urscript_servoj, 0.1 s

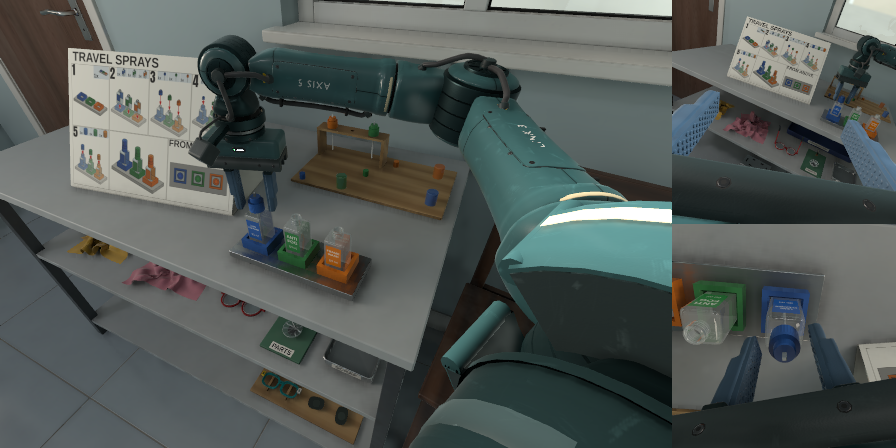R joints 94 46 -87 89 -87 96 -89, 511 -246 109, 0 0 -100, 74 67 0, 44. L joints 5 34 54 134 -73 83 -16, 342 312 283, 71 -70 -7, -70 -71 3, 110. Torso joints 252. Base. Head -41 40. Camera 93 -56 429, 57 -50 -64, -66 -75 0
servoj([1.6468, 0.7969, -1.5234, 1.5520, -1.5212, 1.6730, -1.5465]) # right
rq_move(154) # right
servoj([0.0925, 0.5981, 0.9350, 2.3455, -1.2816, 1.4532, -0.2713]) # left
rq_move(0) # left
set_torso([0.252])
set_base([0.000, 0.000, 0.0000])
set_head([-0.7205, 0.6994])

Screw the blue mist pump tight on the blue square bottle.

servoj([1.6465, 0.7968, -1.5231, 1.5518, -1.5214, 1.6731, -1.5553]) # right
rq_move(247) # right
